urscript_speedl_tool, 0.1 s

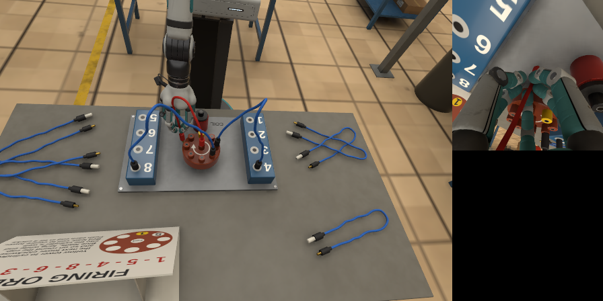R -81 651 500, -3 96 -28, 99 -2 -15, 17, tips 0 -16 147, 16 -5 146, 9 13 146, -10 14 147, -16 -5 146. Base. Camera 1537, 10 84 54, 99 -12 0

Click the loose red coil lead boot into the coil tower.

speedl(in_tool([0.006, -0.002, 0.035, -0.03, 0.33, -0.18]), a=5)
rq_move(228)
set_thumb([0.000, 0.000, 0.000])
set_index([0.000, 0.000, 0.000])
set_middle([0.000, 0.000, 0.000])
set_ring([0.000, 0.000, 0.000])
set_little([0.000, 0.000, 0.000])
set_base([0.000, 0.000, 0.00])
